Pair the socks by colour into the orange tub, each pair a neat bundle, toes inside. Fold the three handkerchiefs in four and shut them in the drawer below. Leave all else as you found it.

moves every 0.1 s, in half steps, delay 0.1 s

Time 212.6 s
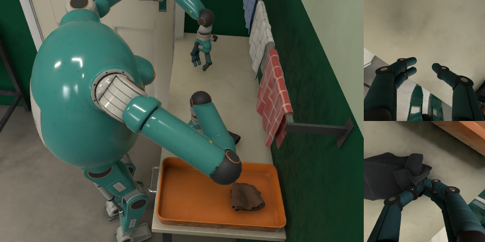C546 R528737448503600501410504457000t500490645i512504646m488503647e536671373 L532715546500600500560500420031t500524645i512477646m488476647e471621574

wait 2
R498500499t500519490i500487493m500485492
R496500499t500506495i500500497m500499496
R494500498t500491500i500514500m500515499
R494500498t500485501i500518501m500520500
R497500497t500484502i500519501m500519501
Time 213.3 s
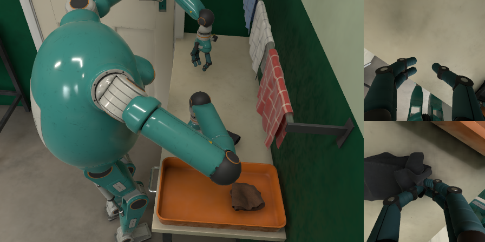C546 R527737447503600501410504457015t500483645i512515646m488515646e536671373 L532715546500600500560500420031t500524645i512477646m488476647e471621574

R497500497t500491500i500510500m500510500
R496500499t500497500i500503500m500503500
R496500499
R496500499
R497500497t500501500
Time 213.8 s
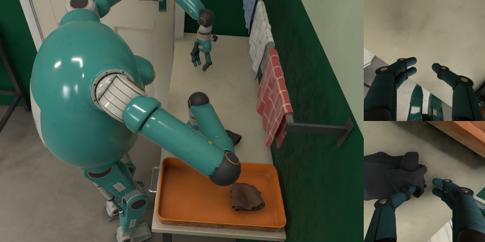C546 R525737447504600501410504457033t500474645i512524647m488524647e536671373 L532715546500600500560500420031t500524645i512477646m488476647e471621574

R495500496
hold
R498500499
hold
hold
R500486500t500496500i500504500m500504500
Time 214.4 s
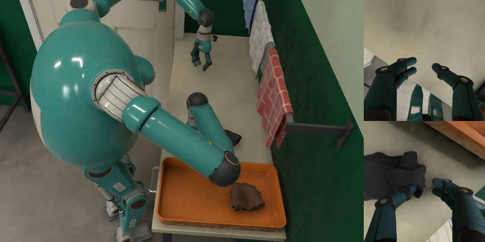C546 R525737446504600501410504457032t500475645i512524647m488524647e536671373 L532715546500600500560500420031t500524645i512477646m488476647e471621574

R502470501
R506460502
R510456503
R519458505501500498500
R527464507
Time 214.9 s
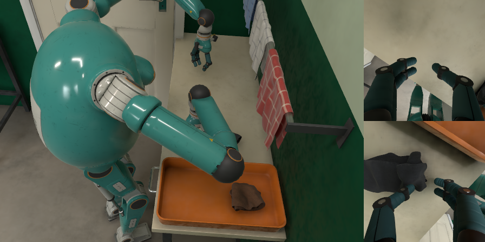C546 R527727447504600502410504457040t500471645i512528647m488528647e538666373 L532715546500600500560500420031t500524645i512477646m488476647e471621574

R539472509503502497500
R549476511503502497500
R551482512501502496500
R551488512
R541494509501500498500
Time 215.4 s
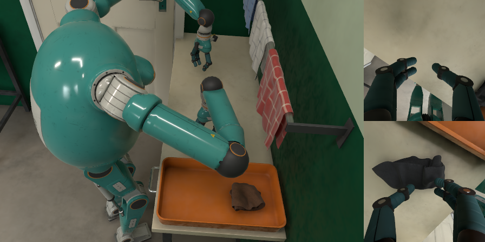C546 R541720450507600503409507458040t500471645i512528647m488528647e540661374 L532715546500600500560500420031t500524645i512477646m488476647e471621574

R529498508
R515500504501500498500
hold
hold
hold
R502510501499500502500t500501500i500499500m500499500
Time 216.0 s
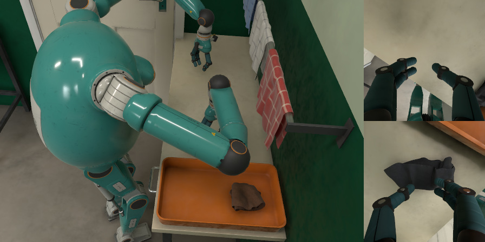C546 R544720451508600503409508458040t500471645i512528647m488528647e540661374 L532715546500600500560500420031t500524645i512477646m488476647e471621574

R507520504499500504500
R509532505498498508500
R511538505495498509500e504512516
R507542504496498507500
R503542503498498506500
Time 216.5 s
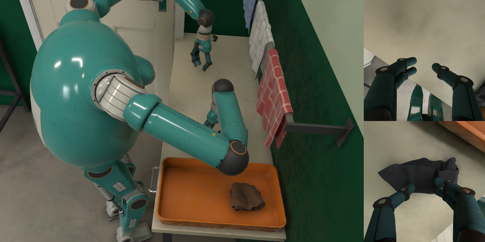C546 R546729452501600500410501457038t500472645i512527647m488527647e540665377 L532715546500600500560500420031t500524645i512477646m488476647e471621574

R500540500
R500534500
R500526500
R498518499
R498510499
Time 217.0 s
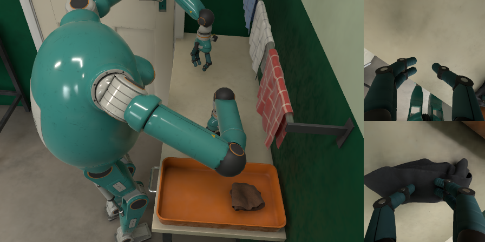C546 R546737452500600500410500457038t500472645i512527647m488527647e539669378 L532714546500600500560500420031t500524645i512477646m488476647e471621574

hold
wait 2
Rt500504500i500496500m500496500
Ri500495500m500495500
Rt500504500
Rt500504500i500495500m500495500
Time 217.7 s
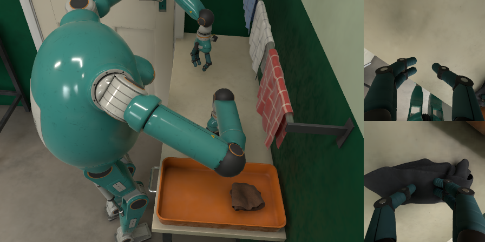C546 R546737452500600500410500457033t500474645i512524646m488524646e539669378 L532715546500600500560500420031t500524645i512477646m488476647e471621574

Rt500504500i500495500m500495500
Rt500505500
Ri500495500m500495500
Rt500505500i500495500m500495500
Rt500505500i500495500m500495500
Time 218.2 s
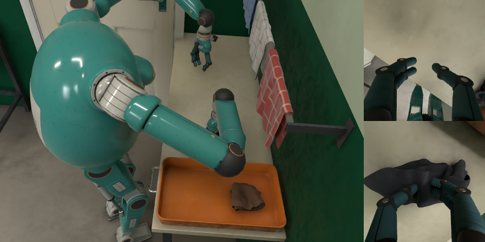C546 R546737452500600500410500457022t500479645i512518647m488518647e539669378 L532715546500600500560500420031t500524645i512477646m488476647e471621574

R500506500t500505500i500495500m500495500
Rt500505500i500495500m500495500
Rt500506500i500495500m500495500
Rt500501500i500495500m500494500
Ri500494500m500494500
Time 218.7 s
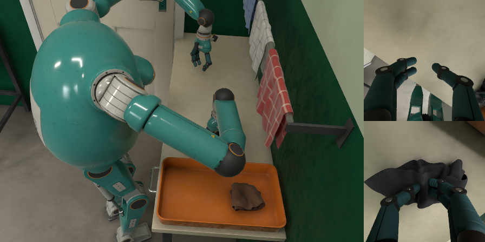C546 R546737452500600500410500457014t500482646i512512647m488512648e539669378 L532715546500600500560500420031t500524645i512477646m488476647e471621574

Rt500500499i500494499m500493499
Ri500493499m500492499
Ri500494499m500492499
Rt500501500i500494500m500493499
Ri500494500m500498499
Rt500501500i500494500
Ri500496499
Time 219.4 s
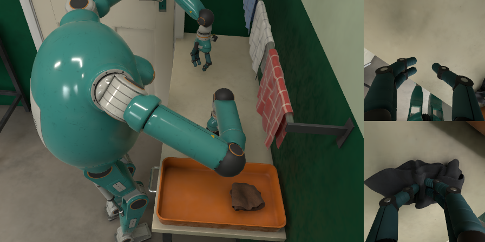C546 R546737452500600500410500457009t500481646i512506648m488508647e539669378 L532715546500600500560500420031t500524645i512477646m488476647e471621574

Rt500509497i500492496m500491497
Rt500518493i500487493m500485494
Rt500523489i500483491m500480491
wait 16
R501502498
R501498498
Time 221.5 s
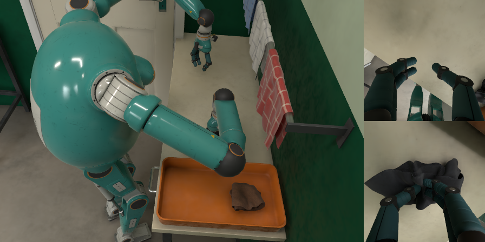C546 R546737452500600500410500457003t500485644i512504646m488505647e539669378 L532715546500600500560500420031t500524645i512477646m488476647e471621574

R500496500
R500494500
R500490500
R500484500
R500478500
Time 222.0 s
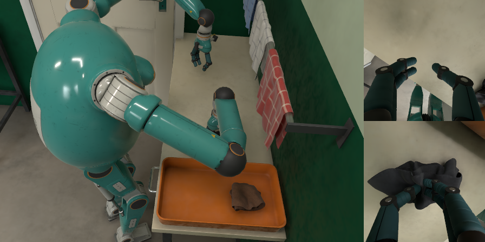C546 R546734452500600500410500457002t500485644i512504646m488504647e540667378 L532714546500600500560500420031t500524645i512477646m488476647e471621574

R500470500
R500462500
R500454500
R501448498
R502446501
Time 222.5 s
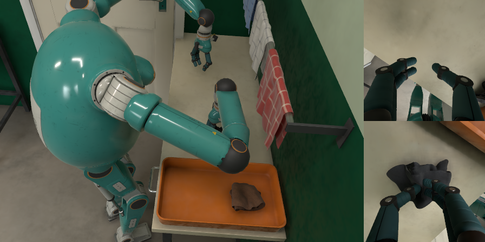C546 R546723452500600501410500457002t500485644i512504646m488504646e541662377 L532714546500600500560500420031t500524645i512477646m488476647e471621574

R502446501498500499500
R500448500
R500454500
R500464500
R500482500
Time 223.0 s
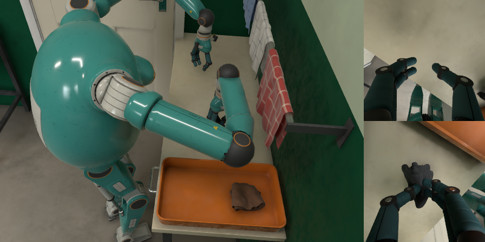C546 R546710452500600500410500457002t500485644i512504646m488504646e543655378 L532715546500600500560500420031t500524645i512477646m488476647e471621574

R500496500
hold
hold
hold
hold
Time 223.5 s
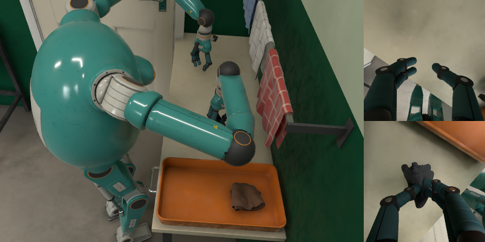C546 R546709452500600500410500457002t500485644i512504646m488504646e543655378 L532715546500600500560500420031t500524645i512477646m488476647e471621574

hold
hold
hold
hold
hold
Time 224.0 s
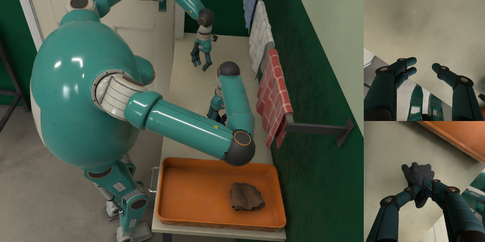C546 R546709452500600500410500457002t500485644i512504646m488504646e543655378 L532715546500600500560500420031t500524645i512477646m488476647e471621574

hold
hold
hold
hold
hold
R499498498500494500500
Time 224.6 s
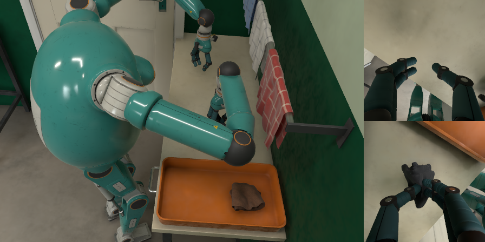C546 R546709452500600500410500457002t500485644i512504646m488504646e543655378 L532715546500600500560500420031t500524645i512477646m488476647e471621574

R497496497500486500500
R493492496502478499500
R491492493502472499500
R491492489502470499500
R491492487502470499500
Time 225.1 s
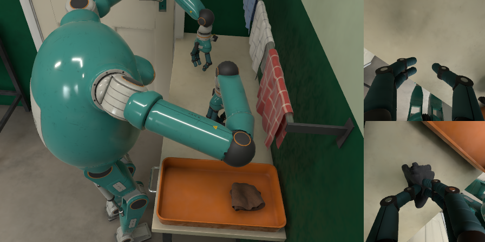C546 R544707451501600501421502439002t500485644i512503646m488504646e542653375 L532715546500600500560500420031t500524645i512477646m488476647e471621574

R492494485502470499500
R492496483502470499500
R488496482502468499500
R489496480501468498500
R491496481501470498500i500485492
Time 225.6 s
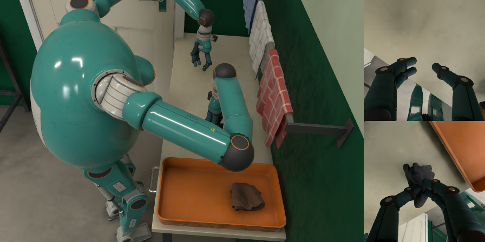C546 R541706446502600503443504418001t500485644i512503646m488503646e539651369 L532715546500600500560500420031t500524645i512477646m488476647e471621574

R491498479502470499500
R489500478504470499500
R488500476504470499500
R490500470504470499500
R491500466507470498500e467466454
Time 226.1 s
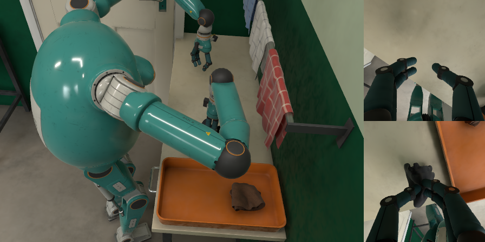C546 R539706440502600506466507406001t500485644i512503646m488503646e534647361 L532715546500600500560500420031t500524645i512477646m488476647e471621574

R490502462509470498500
R490502460509472498500
R491504458509476498500
R491506456508482500500
R494510455508490500500
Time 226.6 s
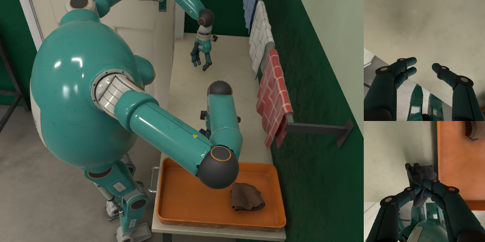C546 R536707428501599515493515401001t500485644i512502646m488503646e522635347 L532715546500600500560500420031t500524645i512477646m488476647e471621574

R495514451508498500500
R494520446508500500500
R494522446509500498500
R495524449509502498500
R495526449508502500500
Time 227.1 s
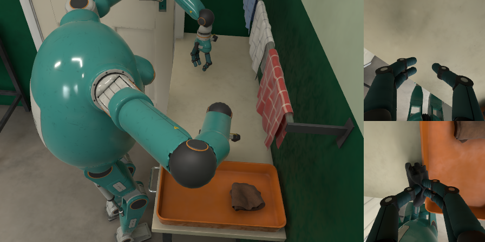C546 R535712415502598522494522403000t500485644i512502645m488503646e508619341 L532715546500600500560500420031t500524645i512477646m488476647e471621574

R497528451
R496528453504500499500
R496530455
R495532457502500499500
R495536459
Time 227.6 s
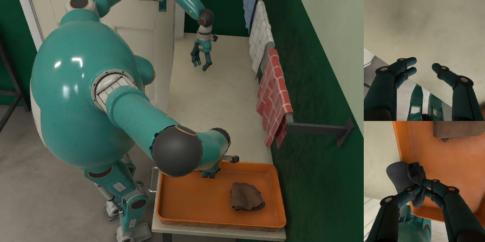C546 R533721401502596527494527404000t500485644i512502645m488503646e503612341 L532715546500600500560500420031t500524645i512477646m488476647e471621574

R495536459502500501500
R497536460
R496536462
R495532465
R496528468
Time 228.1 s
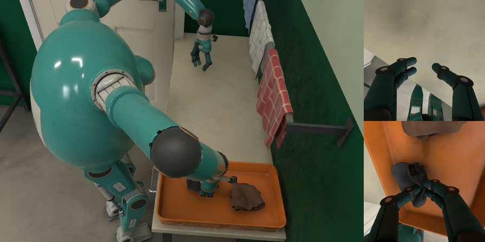C546 R532730391501596528494528404000t500485644i512502645m488503646e503614340 L532715546500600500560500420031t500524645i512477646m488476647e471621574

R498520477
R498514483
hold
R501502496
hold
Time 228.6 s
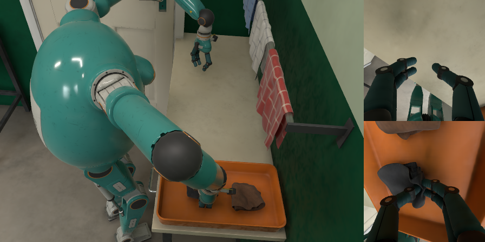C546 R532734387501596528494528404000t500485644i512502645m488503646e503616340 L532715546500600500560500420031t500524645i512477646m488476647e471621574

hold
Rm500486492
R501498498t500512495i500496497m500495496
R499498496t500496500i500514501m500513500
Rt500485501i500521501m500521501
R501500496t500482502i500526501m500521501
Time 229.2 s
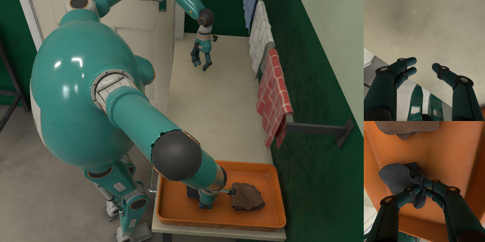C546 R532734386501596528494528404016t500480644i512513646m488513646e503615340 L532715546500600500560500420031t500524645i512477646m488476647e471621574

R501498496t500486501m500519500
R499498496t500494500i500510500m500510500
R499498496t500499500i500503500
hold
R501498498
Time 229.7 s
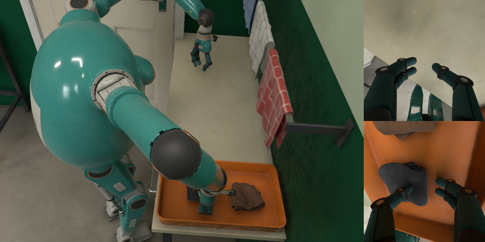C546 R532733385501596527494527404046t500468646i512531647m488530647e503614340 L532715546500600500560500420031t500524645i512477646m488476647e471621574

R501498496
hold
R499500496
hold
hold
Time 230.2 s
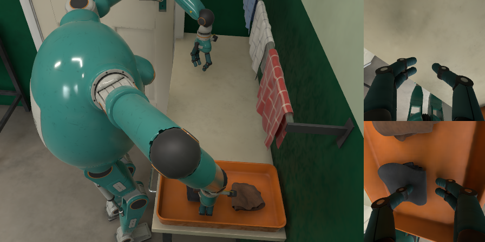C546 R532733384502596528494528404045t500468646i512531647m488530647e502614340 L532715546500600500560500420031t500524645i512477646m488476647e471621574

hold
R500488500498502499500
R500476500
R502464501496504501500
R503456503495506503500
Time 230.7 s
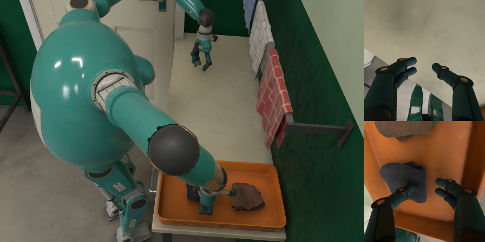C546 R532728384502597526492526404045t500468646i512531647m488530647e500609342 L532715546500600500560500420031t500524645i512477646m488476647e471621574

R507454506491510504500
R509456511489516503500
R512458518487518503500
R514460523486518505500
R516466525489518503500
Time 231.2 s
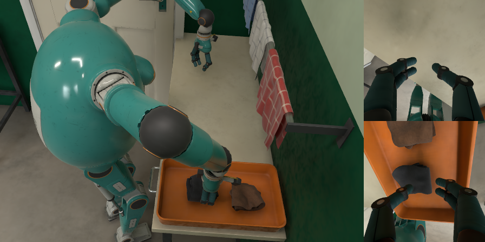C546 R535716387502599515478515404045t500468646i512531647m488530647e498602345 L532715546500600500560500420031t500524645i512477646m488476647e471621574

R516472525491514502500
R513480520493510502500
R511486513496508501500
R506492508
hold
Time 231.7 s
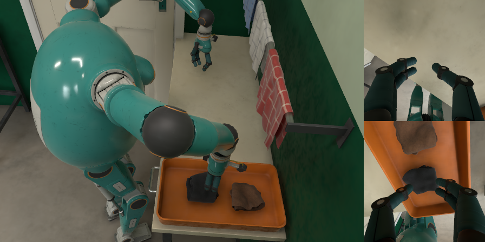C546 R538711392503600509468509406045t500468646i512531647m488530647e499604344 L532715546500600500560500420031t500524645i512477646m488476647e471621574

R500500500499500502500
hold
R500502500
hold
B500500499
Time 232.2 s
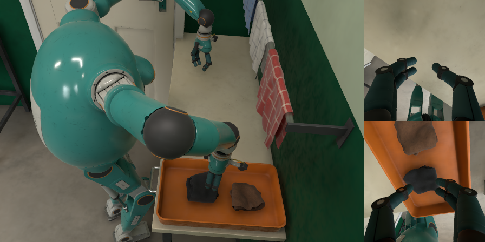C546 R538711392502600509468509406045t500468646i512531647m488530647e499604344 L532715546500600500560500420031t500524645i512477646m488476647e471621574

B495500492
B486499479
B476498465
R493498494500500498500 B466497452
R495498497 B459497441
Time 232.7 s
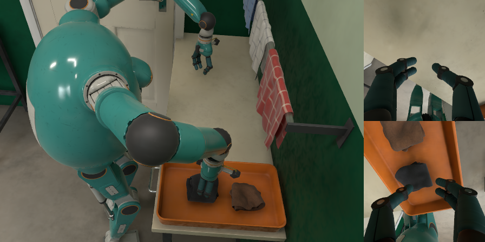C546 R526711381502600508461509408045t500468646i512531647m488530647e479604334 L532715535500600500553500415031t500524645i512477646m488476647e474621565

B455497434
B453497430
B452497429
B454498432
B458498438
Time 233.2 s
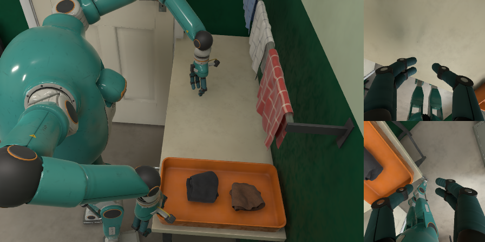C546 R474711347505600508437509423045t500468646i512531647m488530647e421604316 L524714493500600500527500404031t500524645i512477646m488476647e477621540

B465498447
B472498459
B481498472
B491499486
hold
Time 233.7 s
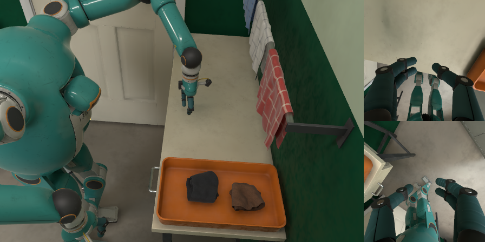C546 R446711336507600507427509433045t500468646i512531647m488530647e389604313 L515714474500600500514500401031t500524645i512477646m488476647e476621527

hold
L502502501
hold
hold
hold
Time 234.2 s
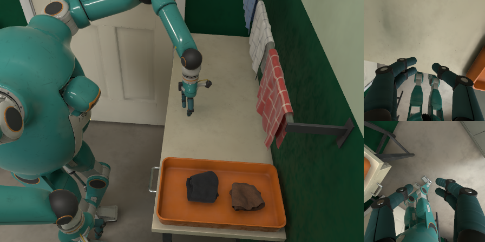C546 R446711337506600506427509433045t500468646i512531647m488530647e390604313 L516715475500600500514500401031t500524645i512477646m488476647e476621528

hold
hold
hold
hold
E506488
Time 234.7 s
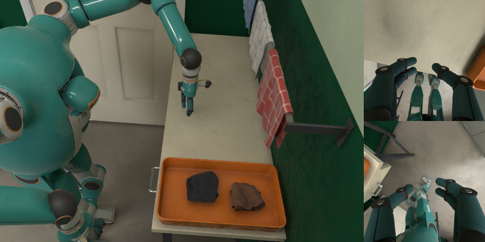C546 R446711336506600506427509433045t500468646i512531647m488530647e390604313 L516715475500600500514500401031t500524645i512477646m488476647e476621528

E516462
E528433
E535416
E533421
E523446
